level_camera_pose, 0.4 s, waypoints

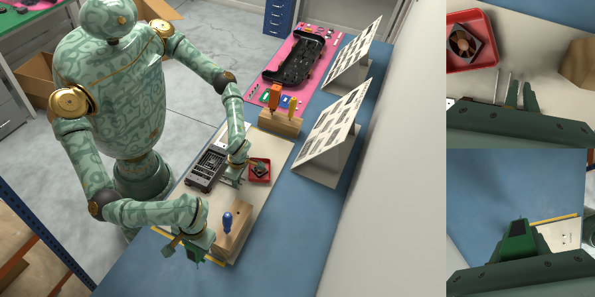R -74 866 377, -1 100 0, -88 -1 47, 42. L 56 1006 705, 0 100 0, -47 0 -88, 12. Base. Camera 1057, 0 75 66, 100 -1 0
R482716344499600500412499547042 L514752426500600500453500412012 B500500500

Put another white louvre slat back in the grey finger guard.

R482716344499600500412499547032 L514756426500600500454500411012
